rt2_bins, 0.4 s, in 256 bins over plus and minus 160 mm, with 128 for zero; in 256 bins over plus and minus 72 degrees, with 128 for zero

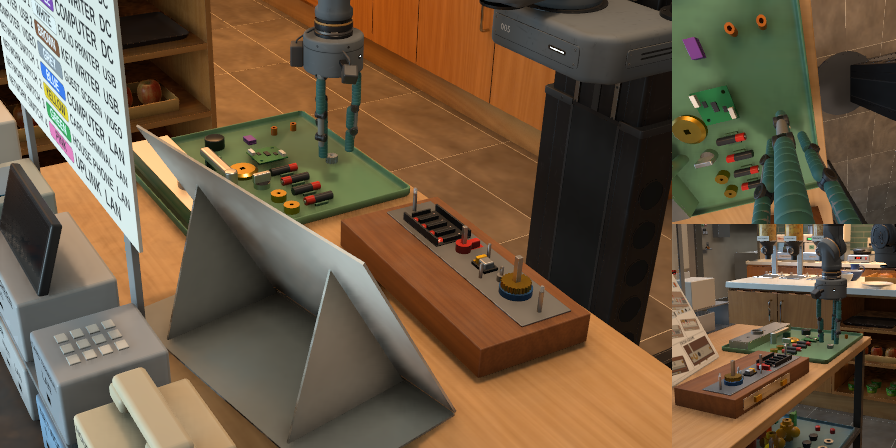R 447 -115 859, 0 -1 -100, -87 -50 0, 44. Camera 1228 1229 1567, -44 -75 -49, -86 50 1

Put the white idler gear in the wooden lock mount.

0 128 127 117 128 128 128 167
